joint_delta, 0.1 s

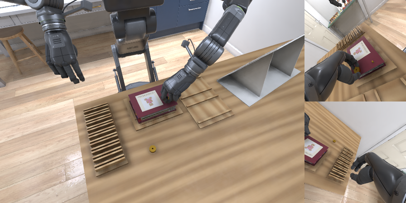R joints 95 75 -95 128 -121 67 -121, 421 -289 198, 0 0 -100, 100 1 0, 10, tips 15 34 124, 24 59 125, 7 59 125, -10 40 66, -22 39 60. L joints 76 27 -92 79 103 -47 -42, 497 18 60, 0 -1 -100, -12 99 -1, 15, tips 16 -32 124, 24 -62 124, 5 -61 124, -10 -41 58, -21 -40 53. Torso joints 324. Base. Camera 864 -180 556, -59 19 -79, 31 95 0

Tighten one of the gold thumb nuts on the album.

R500501500500501500499499t501500500m500501500r500500500l500499499 L483438551372598337214485t499484495i499507498m501506498r500500499l500499499 B500500500
